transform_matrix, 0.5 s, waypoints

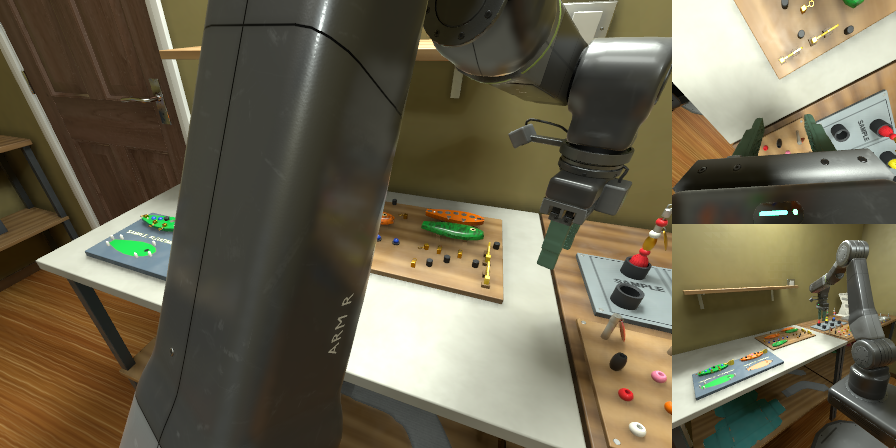R 529 -260 136, -1 0 -100, 90 -43 -1, 55. Base. Camera 67 -121 421, 78 34 -53, 38 -93 -3
matrix: 0.428 0.904 -0.007 0.529 0.904 -0.428 -0.003 -0.260 -0.006 -0.006 -1.000 0.136; gripper: 0.055
base: 0.000 0.000 0.000

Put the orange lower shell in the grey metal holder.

matrix: 0.145 0.989 0.003 0.672 0.989 -0.145 -0.002 -0.132 -0.001 0.004 -1.000 0.072
